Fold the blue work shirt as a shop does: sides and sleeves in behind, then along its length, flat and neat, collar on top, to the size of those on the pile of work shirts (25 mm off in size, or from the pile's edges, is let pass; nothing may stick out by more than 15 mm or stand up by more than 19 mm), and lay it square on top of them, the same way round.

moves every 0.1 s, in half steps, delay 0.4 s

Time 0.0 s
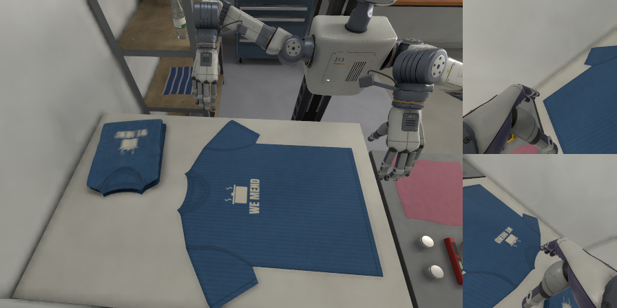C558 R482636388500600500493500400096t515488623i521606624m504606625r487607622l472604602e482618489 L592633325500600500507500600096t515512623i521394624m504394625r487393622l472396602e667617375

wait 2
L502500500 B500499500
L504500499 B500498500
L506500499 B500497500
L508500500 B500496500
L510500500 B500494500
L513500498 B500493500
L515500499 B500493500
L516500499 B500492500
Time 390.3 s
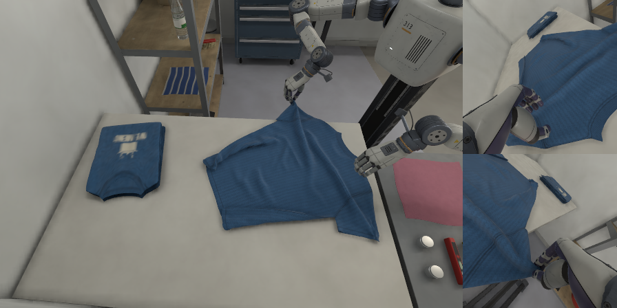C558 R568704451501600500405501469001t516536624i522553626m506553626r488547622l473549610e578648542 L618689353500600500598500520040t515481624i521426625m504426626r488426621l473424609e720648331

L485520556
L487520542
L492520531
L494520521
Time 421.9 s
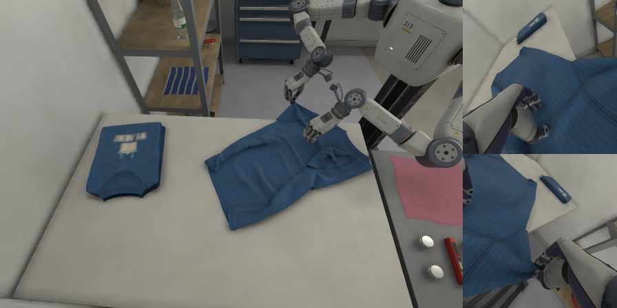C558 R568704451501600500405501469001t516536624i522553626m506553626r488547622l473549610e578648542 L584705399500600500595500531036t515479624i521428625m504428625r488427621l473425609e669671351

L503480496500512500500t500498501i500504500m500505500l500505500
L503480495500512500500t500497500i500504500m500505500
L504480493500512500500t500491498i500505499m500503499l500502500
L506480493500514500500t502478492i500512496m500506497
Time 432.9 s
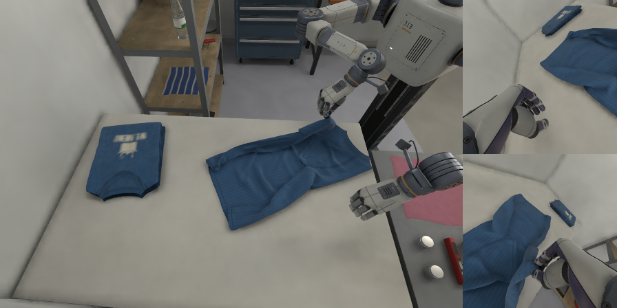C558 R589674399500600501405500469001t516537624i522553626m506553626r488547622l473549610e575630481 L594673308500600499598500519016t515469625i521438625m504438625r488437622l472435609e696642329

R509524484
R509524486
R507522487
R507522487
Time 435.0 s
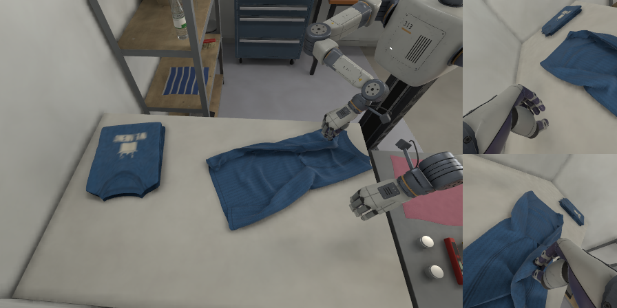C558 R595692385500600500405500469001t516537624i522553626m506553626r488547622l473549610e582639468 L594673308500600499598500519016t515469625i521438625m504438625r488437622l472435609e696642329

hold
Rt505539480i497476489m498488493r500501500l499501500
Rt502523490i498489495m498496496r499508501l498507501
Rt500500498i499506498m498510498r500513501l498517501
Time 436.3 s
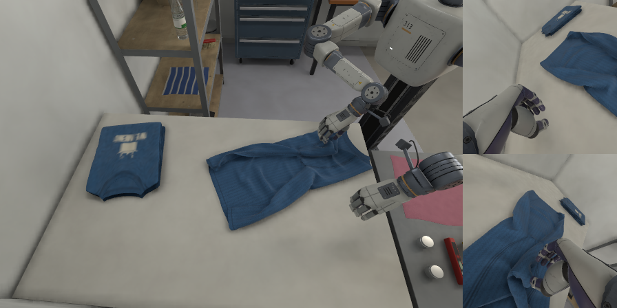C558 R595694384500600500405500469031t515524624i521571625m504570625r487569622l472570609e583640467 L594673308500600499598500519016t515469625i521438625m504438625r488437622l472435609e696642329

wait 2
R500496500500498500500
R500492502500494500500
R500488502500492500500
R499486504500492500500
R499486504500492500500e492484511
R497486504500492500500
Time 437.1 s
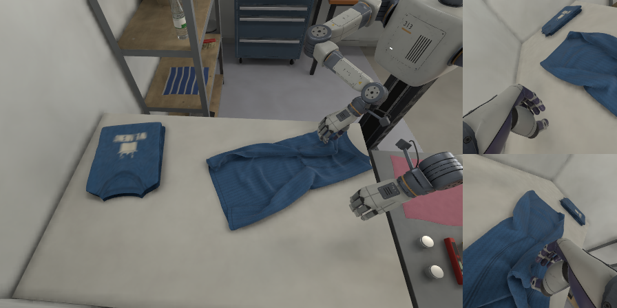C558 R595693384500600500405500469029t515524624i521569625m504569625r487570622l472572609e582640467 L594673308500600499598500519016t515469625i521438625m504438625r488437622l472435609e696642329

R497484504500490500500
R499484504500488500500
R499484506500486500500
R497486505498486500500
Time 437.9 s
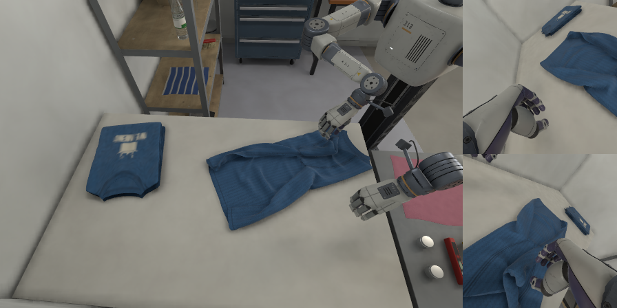C558 R595687386500600500411500454029t515524624i521569625m504569625r487570622l472572609e579635473 L594673308500600499598500519016t515469625i521438625m504438625r488437622l472435609e696642329

R494500511502466498500
R494500511500464498500e487494536
R495500513500464498500e486492540
R495500515500464500500e489496536
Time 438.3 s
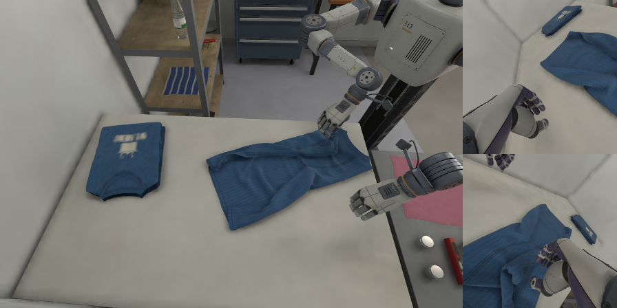C558 R594685388500600500419500442029t515524624i521569625m504569625r487570622l472572609e576634477 L594673308500600499598500519016t515469625i521438625m504438625r488437622l472435609e696642329

R495502515502464498500e488494538
R493500513502464498500
R493500513500466498500
R495500515500468498500
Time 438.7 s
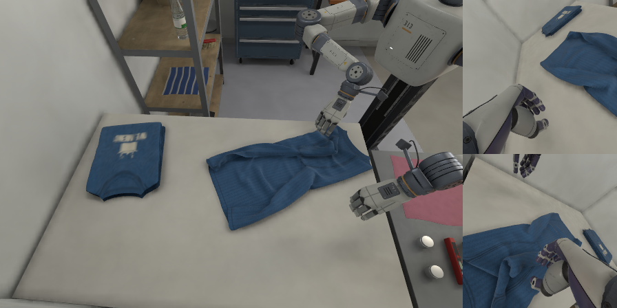C558 R593685390501600501437502423029t515524624i521569625m504569625r487570622l472572609e573633485 L594673308500600499598500519016t515469625i521438625m504438625r488437622l472435609e696642329

R495500515502472498500
R493500513502472500500
R496500511500476500500
R496502511500478498500
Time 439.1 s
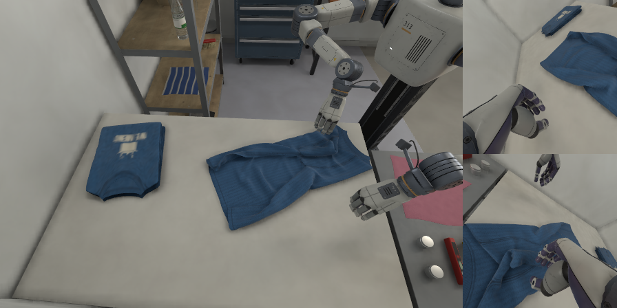C558 R592686393501600503460503409029t515524624i521569625m504569625r487570622l472572609e571632493 L594673308500600499598500519016t515469625i521438625m504438625r488437622l472435609e696642329

R496502511500480498500
R494500509500482498500
R496500507500484500500
R498500508500484500500
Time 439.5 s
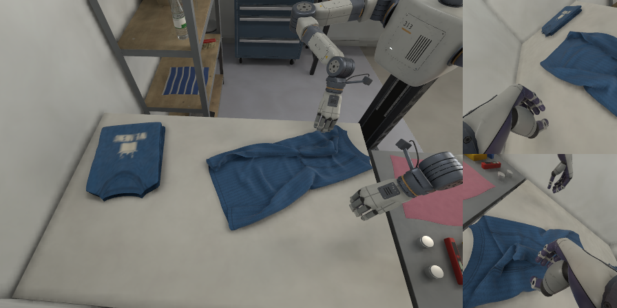C558 R591686397500600504481504402029t515524624i521569625m504569625r487570622l472572609e570632498 L594673308500600499598500519016t515469625i521438625m504438625r488437622l472435609e696642329

R498500508502486500500
R496500507502488500500
hold
R500502502500498498500
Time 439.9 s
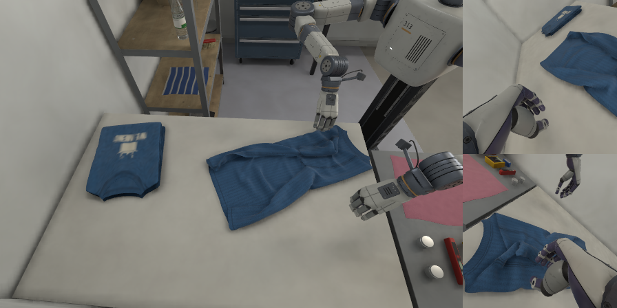C558 R590686398500600504493504400029t515524624i521569625m504569625r487570622l472572609e570633501 L594673308500600499598500519016t515469625i521438625m504438625r488437622l472435609e696642329

hold
hold
R498510498500498500500t500504500i500495500m500495500r500495500l500495500
R499520496502496500500e501504496
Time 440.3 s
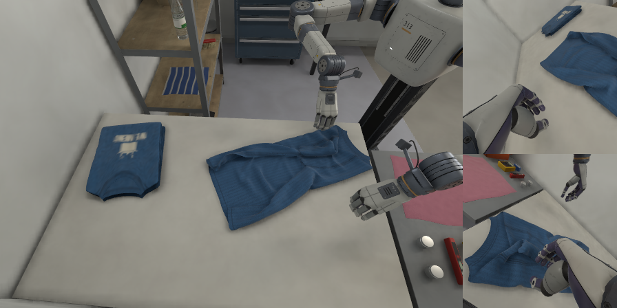C558 R589686400500600505502505400029t515524624i521569625m504569625r487570622l472572609e570633502 L594673308500600499598500519016t515469625i521438625m504438625r488437622l472435609e696642329

R499532494502494500500t500504500i500495500m500495500r500495500l500495500e502508490
R499540494502492500500t500504500i500497500m500497500r500497500l500497500
R499548494502490500500
R498552491502488500500t500505499i500496499m500498499
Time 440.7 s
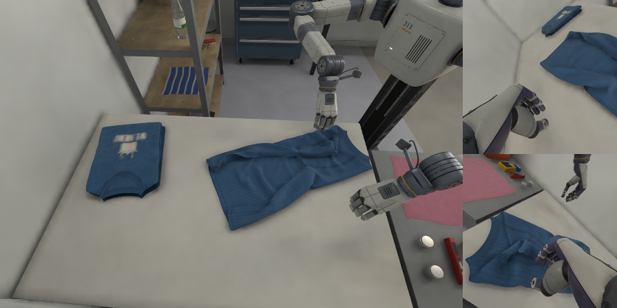C558 R589687400500600505503505400027t515525624i521568625m504568625r487568622l472570609e570634502 L594673308500600499598500519016t515469625i521438625m504438625r488437622l472435609e696642329

R498550491502488500500t500501500i500499500m499500500
R498544491502490502500t500504499i500497499m500498500
R499534494502494502500t501510497i500495498m500497499
R499526496500496500500t500499500i500502500m500501500
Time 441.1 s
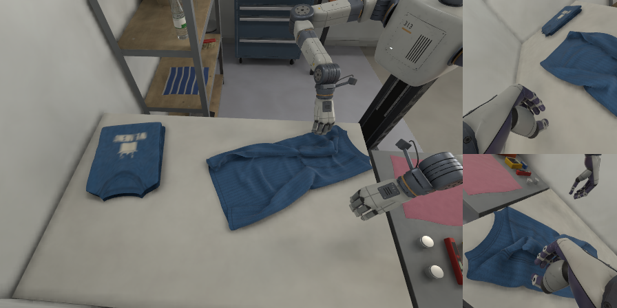C558 R589695398500600507509507401017t515530624i521562625m504562625r487563622l472565609e571637499 L594674308500600499598500519016t515469625i521438625m504438625r488437622l472435609e696642329

R498512498500496500500
R500504500t499494502m500502501
Rr500496500l500496500
Rt500503500i500499500m500499500r500495500l500495500
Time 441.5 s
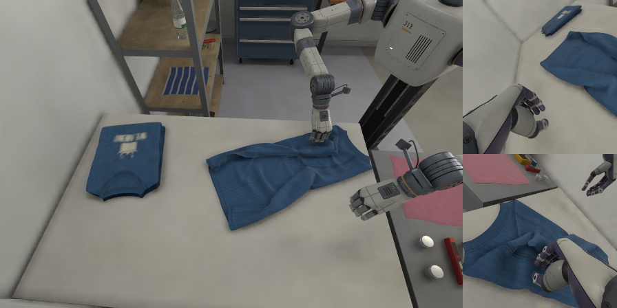C558 R589705397498600509516509402005t516538622i521557624m504560624r487563622l472565609e572643496 L594673308500600499598500519016t515469625i521438625m504438625r488437622l472435609e696642329

Rt500499500i500500501m500499500r500501500l500501500
R504500493t500499500m500501500
R506500483m500501500
R509502477 L500500500
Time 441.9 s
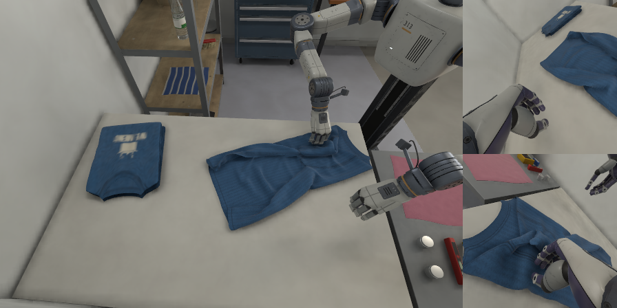C558 R588706396498600509518509402015t515532624i521562625m504562625r487562622l472564609e572643496 L594673308500600499598500519016t515469625i521438625m504438625r488437622l472435609e696642329

R509502475e505498475
R509502473e506494473
R508500471
R510500469
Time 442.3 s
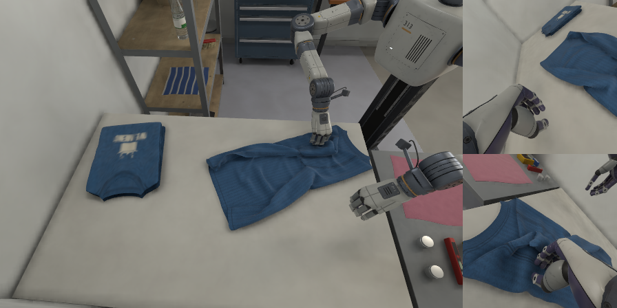C558 R589706395498600508518509402015t515532624i521562626m504562625r487563622l472564609e573643494 L594673308500600499598500519016t515469625i521438625m504438625r488437622l472435609e696642329

R511500467
R511498464
R512498462
R512498462
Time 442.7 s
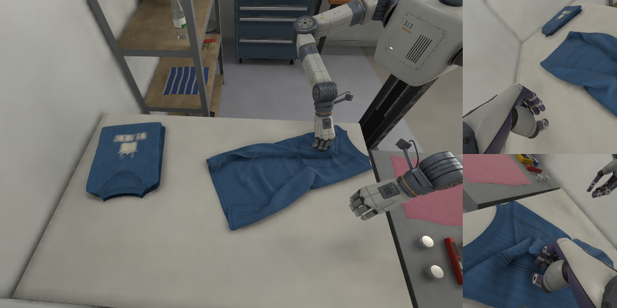C558 R591707389498600509518509402015t515532624i521562626m504562625r487563622l472565609e574643488 L594673308500600499598500519016t515469625i521438625m504438625r488437622l472435609e696642329

R512498460
R513498458
R513500458
R512500460
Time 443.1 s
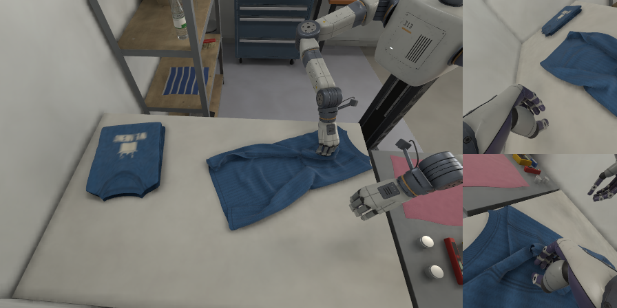C558 R594706380498600509517509402015t515532624i521562626m504562625r487563622l472565609e577644479 L594673308500600499598500519016t515469625i521438625m504438625r488437622l472435609e696642329

R512500462
R511500464e520496463
R511500466
R511498466
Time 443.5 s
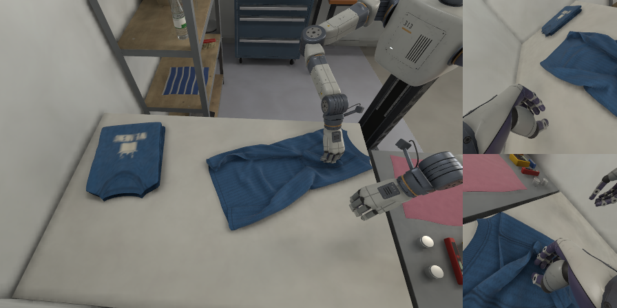C558 R596706372498600509518509402015t515532624i521562626m504562625r487563622l472565609e581644472 L594673308500600499598500519016t515469625i521438625m504438625r488437622l472435609e696642329

R511500467
R510500471
R509500475
R507500477
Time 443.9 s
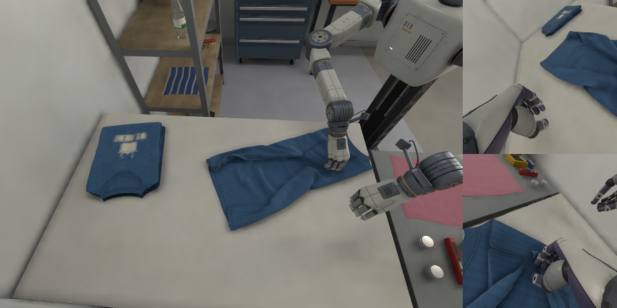C558 R599706363498600509517509402015t515532624i521562626m504562625r487563622l472565609e586644462 L594673308500600499598500519016t515469625i521438625m504438625r488437622l472435609e696642329

R507500477
R506500483
hold
hold
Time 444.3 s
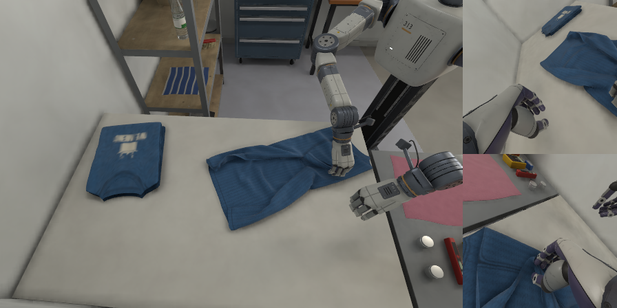C558 R601706358498600509518509402015t515532624i521562626m504562625r487563622l472565609e590645458 L594673308500600499598500519016t515469625i521438625m504438625r488437622l472435609e696642329

hold
hold
hold
hold
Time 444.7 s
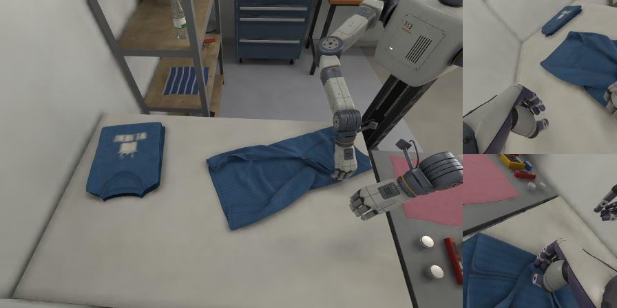C558 R602706354498600509518509402015t515532624i521562626m504562625r487563622l472565609e593645455 L594673308500600499598500519016t515469625i521438625m504438625r488437622l472435609e696642329

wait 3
R500494498500504500500t500491500i500508499m500508500r500508500l501508500
R500490498500506500500t500484500i500516499m500515500r500514500l500513500
R500486498502506500500i500514500r500513500l500513500
R500486500502506500500l500508500
R500484498500506500500
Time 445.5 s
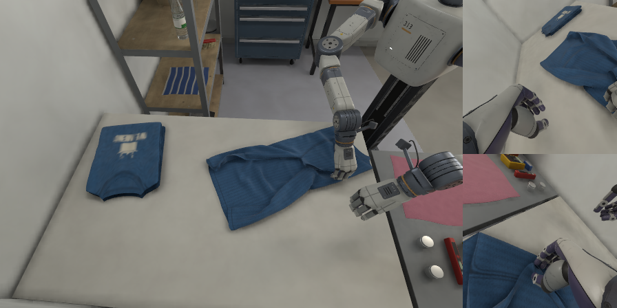C558 R602706354498600509516509402019t515530624i521564626m504564625r487565622l472567609e593645455 L594673308500600499598500519016t515469625i521438625m504438625r488437622l472435609e696642329

R498484500500508500500m500501500
R498488500502510498500
R500492500502510498500
R502492500502516500500e498484498
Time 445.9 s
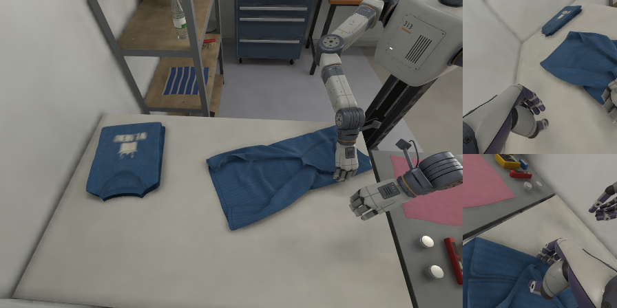C558 R602703354499600509512509401046t515516624i521577626m504577625r487577622l472580609e592643455 L594673308500600499598500519016t515469625i521438625m504438625r488437622l472435609e696642329

R501494504502522500500e496484501
R502496511502526498500
R501498516504528499500e491504513
R502496523504528499500e489508516
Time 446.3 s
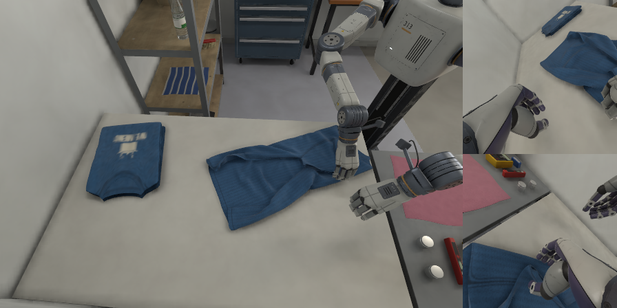C558 R602700354500599511503511401047t515516624i521578626m504578625r487578622l472580609e592640454 L594673308500600499598500519016t515469625i521438625m504438625r488437622l472435609e696642329

R502496529502530498500e484500517
R503496533502532498500
R505496538504534499500e483498523
R504498542504536499500e485512523
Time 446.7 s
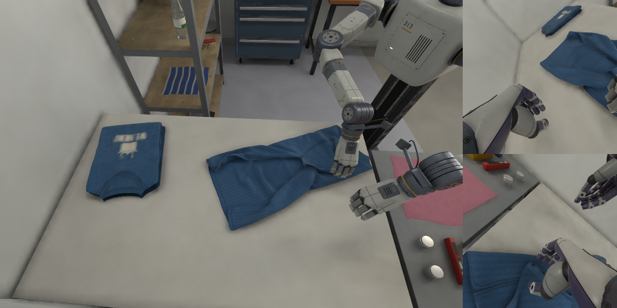C558 R602700357503599512485513402047t515516624i521578626m504578625r487578622l472580609e591639456 L594674308500600499598500519016t515469625i521438625m504438625r488437622l472435609e696642329

R504498542504536499500e488514520
R504498540504536499500
R503498537504536499500
R504500531505534497500
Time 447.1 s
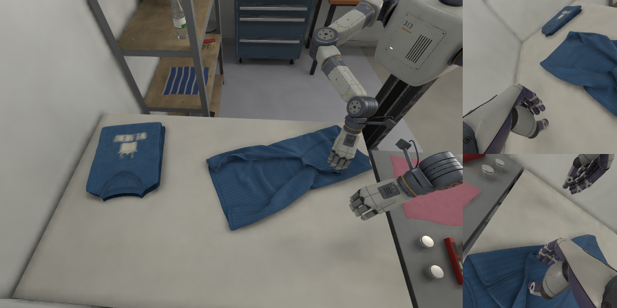C558 R603699365507599513462515409047t515516624i521578626m504578625r487578622l472580609e587639460 L594673308500600499598500519016t515469625i521438625m504438625r488437622l472435609e696642329

R503500527505532497500
R502502521504528499500
R500504518504526499500
R503508515503524496500
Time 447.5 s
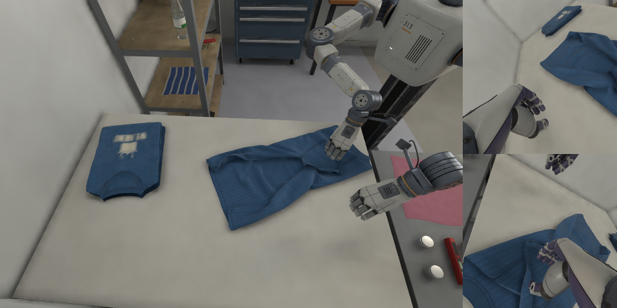C558 R604698374512598513436518425047t515516624i521578626m504578625r487578622l472580609e584641465 L594673308500600499598500519016t515469625i521438625m504438625r488437622l472435609e696642329

R502510513501522496500
R502510513502520498500e500500502
R500510512502520498500
R500510510502518498500
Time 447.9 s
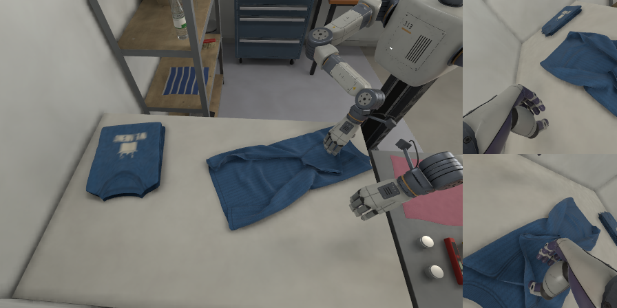C558 R604699378516598512424520438047t515516624i521578626m504578625r487578622l472580609e584642465 L594673308500600499598500519016t515469625i521438625m504438625r488437622l472435609e696642329

R500512508502516498500
R501510506500514500500
R501508506500514500500
R501508506502512498500
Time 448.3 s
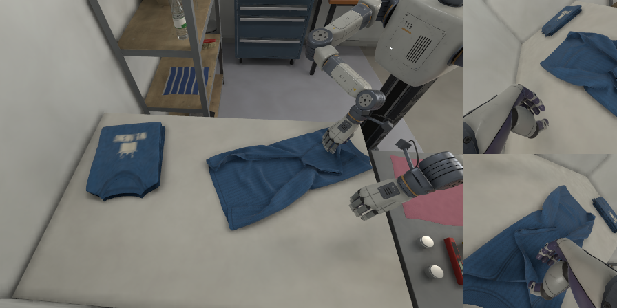C558 R605701381520597511415523452047t515516624i521578626m504578625r487578622l472580609e584643465 L594673308500600499598500519016t515469625i521438625m504438625r488437622l472435609e696642329

R501508504502510498500
R499508504500510498500
R499508504500510498500
hold
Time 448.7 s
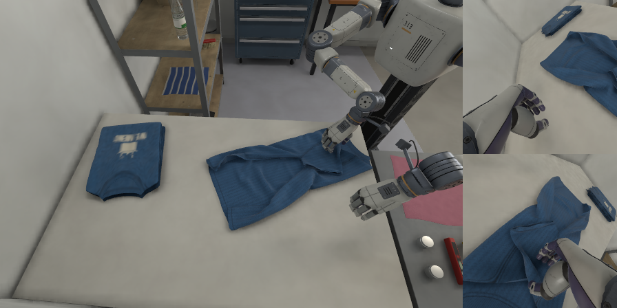C558 R605703382521597509411523461047t515516624i521578626m504578625r487578622l472580609e585645465 L594673308500600499598500519016t515469625i521438625m504438625r488437622l472435609e696642329

hold
hold
R510500500
R520500502
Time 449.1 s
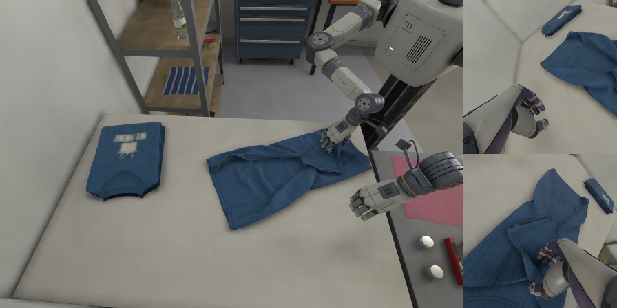C558 R605705383523597508409525467047t515516624i521578626m504578625r487578622l472580609e585646465 L594673308500600499598500519016t515469625i521438625m504438625r488437622l472435609e696642329

R526500503
R530500502
R532500502
R534502503
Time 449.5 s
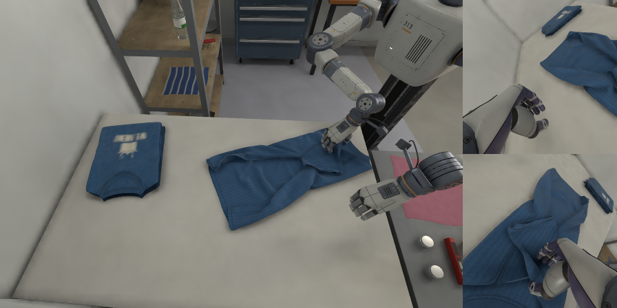C558 R607705383523597508409525467047t515516624i521578626m504578625r487578622l472580609e586647464 L594673308500600499598500519016t515469625i521438625m504438625r488437622l472435609e696642329

R538502504500500502500e509498487
R542500504
R546500503
R546502503
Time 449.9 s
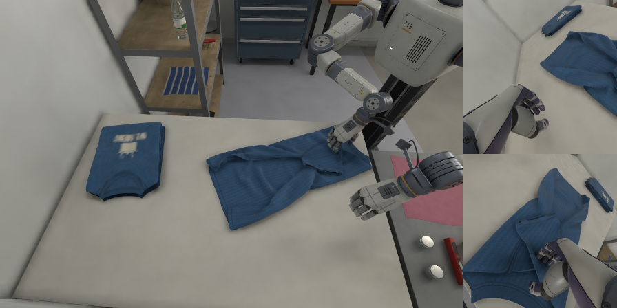C558 R613705383523597508409524467047t515516624i521578626m504578625r487578622l472580609e587647463 L594673308500600499598500519016t515469625i521438625m504438625r488437622l472435609e696642329

R540502502
R530500502
R520492504
R512482502
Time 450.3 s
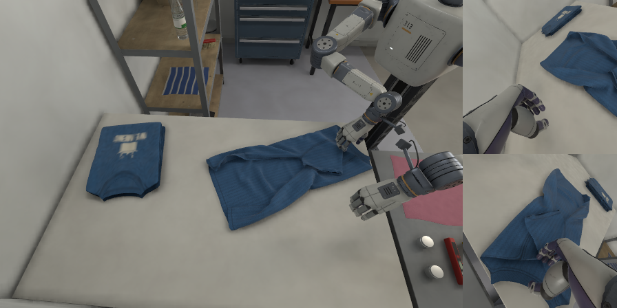C558 R622705384522597508409523467047t515516624i521578626m504578625r487578622l472580609e589648460 L594673308500600499598500519016t515469625i521438625m504438625r488437622l472435609e696642329

R506472501
R504468501
R504466503
R504468501
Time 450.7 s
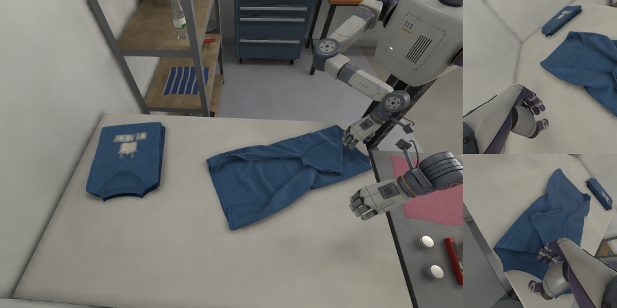C558 R628704385522597508409523467047t515516624i521578626m504578625r487578622l472580609e592649457 L594673308500600499598500519016t515469625i521438625m504438625r488437622l472435609e696642329

R500478500
Re498488498
hold
hold
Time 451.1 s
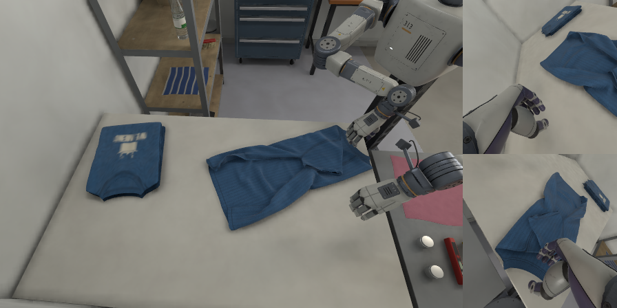C558 R629697385522597508409524467047t515516624i521578626m504578625r487578622l472580609e592646457 L594673308500600499598500519016t515469625i521438625m504438625r488437622l472435609e696642329

R490496500500500502500 L502500502t500505500i500494500m500494500r500494500l500494500
R476488499499502504500 L505502507t500515500i500484500m500485500r500489500l500487500
R464482497499506506500 L506502509m500486500r500489500l500487500
R458478496498508508500 L506502509502502500500r500490500l500491500
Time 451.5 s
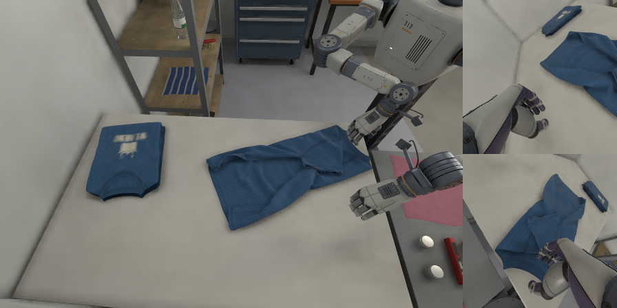C558 R629695385522597508409523467047t515516624i521578626m504578625r487578622l472580609e591644456 L594673308500600499598500519016t515469625i521438625m504438625r488437622l472435609e696642329

R448472496498508510500 L508504512
R440468494498508510500e483470515 L511506515500502500500
R432464494498510512500e481446514 L511506517
R428464494495510513500e483442513 L511504517500502500500
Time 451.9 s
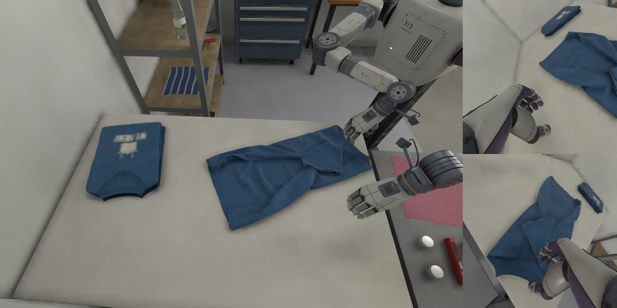C558 R622692384518598506406519470047t515516624i521578626m504578625r487578622l472580609e589641458 L595674310500600500598500519044t515483625i521423625m504423625r488425622l472421609e698642329

R430466494496510511500e487458512 L511504517
R434468495498510512500 L511504517502502500500
R446472495498508510500 L509504514
R454474495498506510500 L508504510500502500500
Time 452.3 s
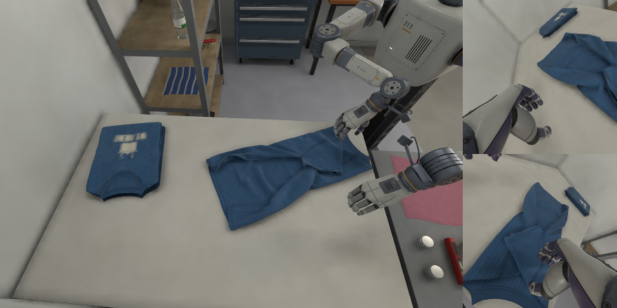C558 R609685383511599504404512476047t515516624i521578626m504578625r487578622l472580609e587635460 L597675313500600500598500518046t515484625i521422625m504423625r488422622l472420609e700643329

R462480496498506508500 L507504507
R472486496499506506500 L505502507
R484492499
hold
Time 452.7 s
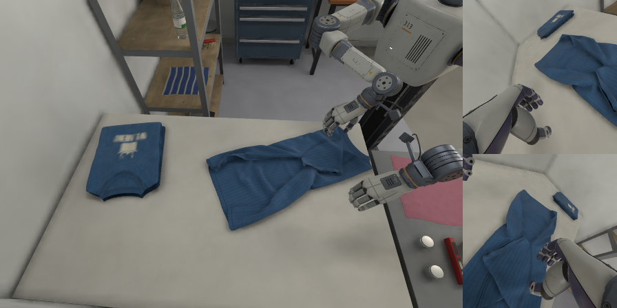C558 R596679382504600501402504482047t515516624i521578626m504578625r487578622l472580609e584628462 L599676316500600500599500516046t515484625i521422625m504423625r488422622l472420609e703643329

hold
hold
B502499500
B507496502
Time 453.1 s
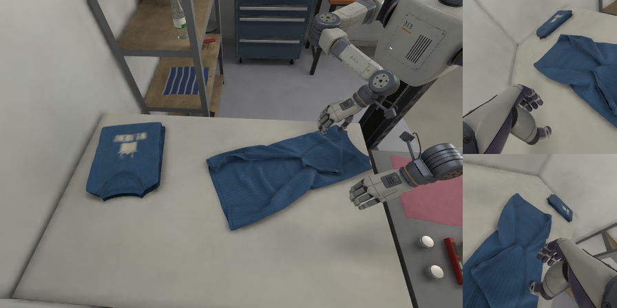C558 R590676381500600501401500485047t515516624i521578626m504578625r487578622l472580609e584626463 L600676317500600500599500516046t515484625i521422625m504423625r488422622l472420609e705643329

B514490504
B522485506
B530481507
B537476509
B542472510
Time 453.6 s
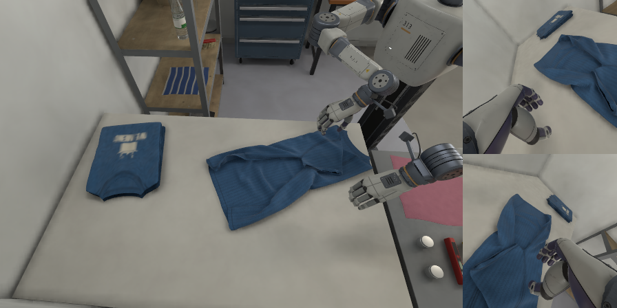C558 R588676381500600501401500484047t515516624i521578626m504578625r487578622l472580609e581626462 L598676317499600500599501516046t515484625i521422625m504423625r488422622l472420609e702643329

B546469512
B550465513
B552462514
B555460514
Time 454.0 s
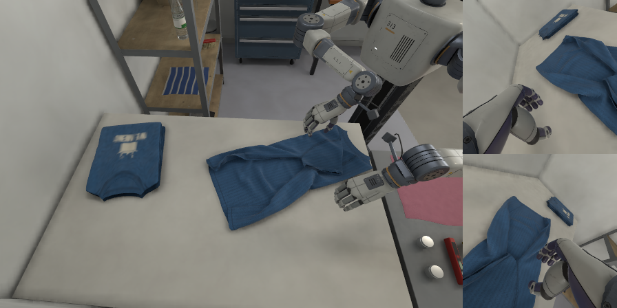C558 R574676380500600501402500482047t515516624i521578626m504578625r487578622l472580609e568626461 L586676316500600500598500519046t515484625i521422625m504423625r488422622l472420609e692643330

B555460514
B555459514
B554459514
B551459514
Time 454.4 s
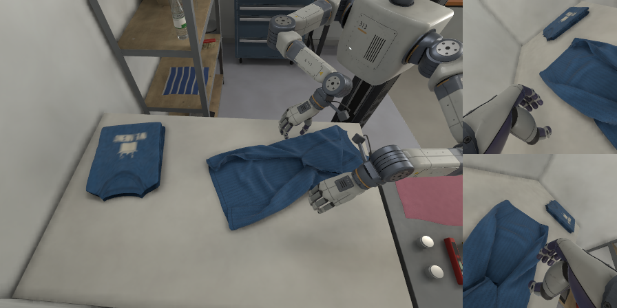C558 R551676378500600501402500478047t515516624i521578626m504578625r487578622l472580609e543626459 L565676314500600500597500523046t515484625i521422625m504423625r488422622l472420609e671643333

R500500500 B547461513
B544464512
B539468511
B534471510
